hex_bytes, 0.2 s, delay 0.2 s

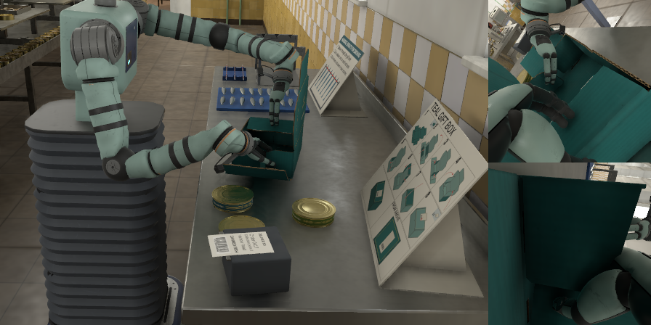R 97 572 1379, 77 63 6, 6 -16 98, 0, tips 13 34 103, 17 46 105, 4 45 105. L 113 520 1599, 4 100 -1, 18 0 98, 50, tips 12 -8 104, 17 -72 105, 3 -70 105. Base. Camera 610, 1 39 92, 100 -3 0

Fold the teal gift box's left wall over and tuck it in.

8008057FF800800800FFF8008008008008008008008008008177E79697D175380877A7FD7FF8007FE80F8008007DA80C800800800
